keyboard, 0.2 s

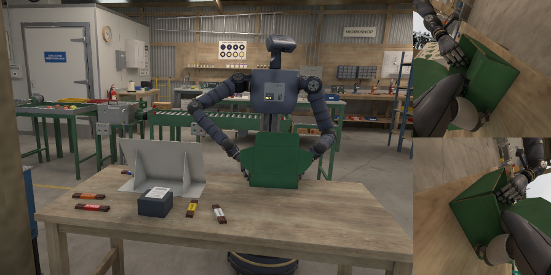R 245 586 1549, 7 84 -54, 100 -7 3, 4, tips 16 40 123, 21 59 125, 5 59 124, -13 57 122, -27 59 109. L 485 584 1528, -17 91 -37, 96 7 -27, 20, tips 15 -34 123, 20 -70 126, 4 -67 125, -12 -64 121, -28 -65 109. Base. Camera 611, 0 23 97, 100 -2 0

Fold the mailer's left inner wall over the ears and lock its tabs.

R> x4 L> d1 j1 x20 thumb 0 -2 -1 index 0 3 0 middle 0 1 -1 ring 0 1 0 little 0 1 0
